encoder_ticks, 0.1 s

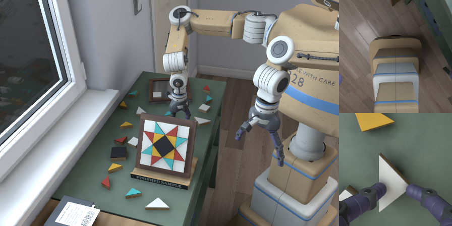R joints 91 72 -117 116 -66 -11 -44, 273 -431 865, 0 0 -100, -100 9 0, 23, tips 0 -19 146, 0 21 147. L joints 122 -13 -106 81 -71 33 -84, 347 -11 1073, 0 0 -100, 0 -100 0, 126, tips 0 75 146, 0 -74 147. Torso joints 557. Base. Camera 985 342 1730, -52 -61 -60, -75 66 -3
3078,2868,722,3367,1300,1918,1551,23,0,-19,146,0,21,147,3434,1900,839,2974,1242,2428,1089,126,0,75,146,0,-74,147,557,0,0,2048

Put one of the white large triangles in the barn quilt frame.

3144,2961,746,3408,1217,1953,1420,8,0,-5,141,0,-1,138,3434,1900,840,2975,1241,2427,1091,126,0,75,146,0,-74,147,557,0,0,2048
